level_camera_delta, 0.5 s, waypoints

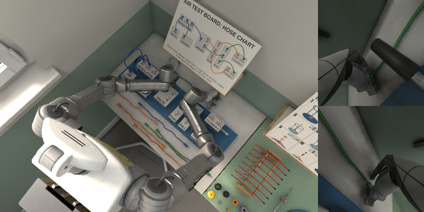R 244 1312 435, 37 85 -36, 70 0 72, 13, tips 16 28 121, 19 67 121, 7 47 76, -11 44 68. L -27 1313 691, -35 87 35, -70 0 -71, 1, tips 18 -37 120, 19 -62 120, 7 -47 78, -11 -44 69. Base. Camera 2036, -7 95 31, 100 7 0

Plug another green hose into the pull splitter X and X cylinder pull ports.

R499501499500500500487t501512499i501490498m500500496r500500496 L500501500500500500512t499505503i499491505m500500502r500500503 B500500500
